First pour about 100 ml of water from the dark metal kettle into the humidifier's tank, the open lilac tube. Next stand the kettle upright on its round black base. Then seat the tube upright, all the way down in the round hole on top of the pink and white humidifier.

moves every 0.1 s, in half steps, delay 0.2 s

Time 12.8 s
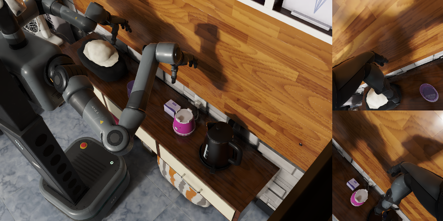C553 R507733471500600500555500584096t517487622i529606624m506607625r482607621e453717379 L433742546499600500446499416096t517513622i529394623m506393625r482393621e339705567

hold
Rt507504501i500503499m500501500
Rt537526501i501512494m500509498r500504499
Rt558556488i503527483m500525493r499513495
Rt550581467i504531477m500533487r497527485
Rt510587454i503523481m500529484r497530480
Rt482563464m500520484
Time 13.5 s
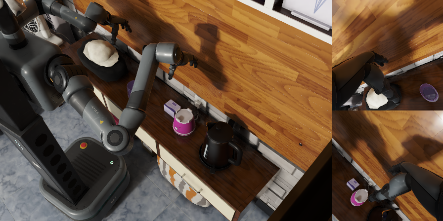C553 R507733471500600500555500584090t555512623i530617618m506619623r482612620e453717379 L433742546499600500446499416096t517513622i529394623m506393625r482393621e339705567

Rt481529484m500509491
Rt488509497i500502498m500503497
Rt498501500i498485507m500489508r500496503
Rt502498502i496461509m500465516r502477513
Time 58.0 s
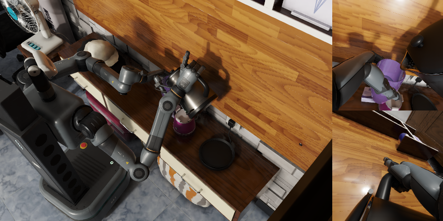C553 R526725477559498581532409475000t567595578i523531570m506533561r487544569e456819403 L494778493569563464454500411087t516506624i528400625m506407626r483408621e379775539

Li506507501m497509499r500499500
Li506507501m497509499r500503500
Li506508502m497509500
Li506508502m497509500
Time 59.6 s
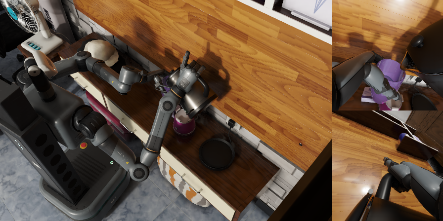C553 R526725477559498581532409475000t567595578i523531570m506533561r487544569e456819403 L494778493569563464454500411087t516506624i528400625m506407626r483405621e379775539

Li506508502m497509500r500497500
Li506507501m497509499
Li506507501m497509499r500499500
Li506507501m497509499r500503500
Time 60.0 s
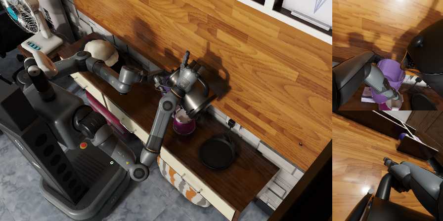C553 R526725477559498581532409475000t567595578i523531570m506533561r487544569e456819403 L494778493569563464454500411087t516506624i528400625m506407626r483406621e379775539

Li506508502m497509500
Li506508502m497509500r500501500
Li506508502m497509500r500497500
Li506507501m497509499
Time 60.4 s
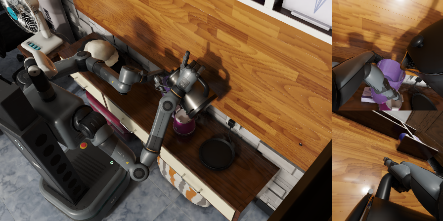C553 R526725477559498581532409475000t567595578i523531570m506533561r487544569e456819403 L494778493569563464454500411087t516506624i528400625m506407626r483408621e379775539

Li506507501m497509499r500499500
Li506507501m497509499r500503500
Li506508502m497509500
Li506508502m497509500r500502500
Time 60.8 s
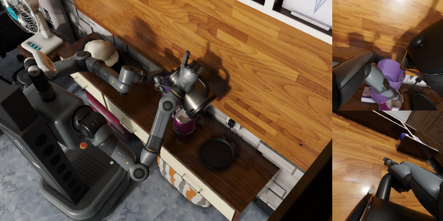C553 R526725477559498581532409475000t567595578i523531570m506533561r487544569e456819403 L494778493569563464454500411087t516506624i528400625m506407626r483405621e379775539

Li506508502m497509500r500497500
Li506507501m497509499
Li506507501m497509499r500499500
Li506507501m497509499r500503500
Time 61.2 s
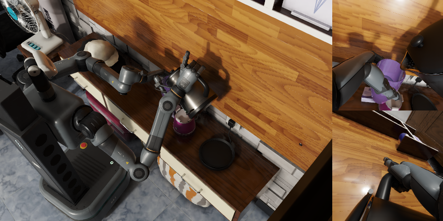C553 R526725477559498581532409475000t567595578i523531570m506533561r487544569e456819403 L494778493569563464454500411087t516506624i528400625m506407626r483406621e379775539

Li506508502m497509500
Li506508502m497509500r500501500
Li506508502m497509500r500497500
Li506507501m497509499
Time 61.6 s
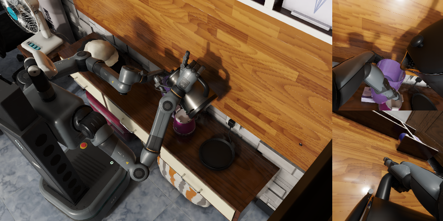C553 R526725477559498581532409475000t567595578i523531570m506533561r487544569e456819403 L494778493569563464454500411087t516506624i528400625m506407626r483408621e379775539

Li506507501m497509499r500500499
Li506507501m497509499r500503500
R499494499496498501500 Li506508502m497509500
R501492499499498504500 Li506508502m497509500r500498500
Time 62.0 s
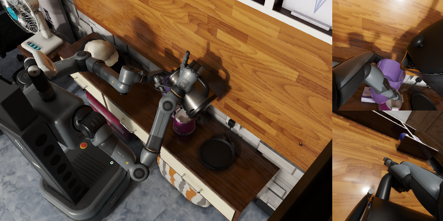C553 R526725477559498581532409475000t567595578i523531570m506533561r487544569e456819403 L494778493569563464454500411087t516506624i528400625m506407626r483406621e379775539

R508490497500496508500 Li506508502m497509500
R514490497501492510500 Li506507501m497509499
R521490493506490514500 Li506507501m497509499r500501500
R528490491510488518500 Li506507501m497509499r500502500
